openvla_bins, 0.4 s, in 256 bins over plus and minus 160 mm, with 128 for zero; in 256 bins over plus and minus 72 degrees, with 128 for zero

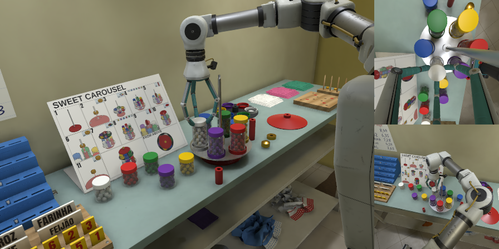R 40 -15 949, 7 91 41, 23 39 -89, 43, tips 0 -26 199, 24 15 199, -25 15 199. Base. Camera 527, -6 -91 -41

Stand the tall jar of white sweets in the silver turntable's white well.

128 136 132 128 128 128 41 128 128 128 127 129 128 128 128 128 128 128 128
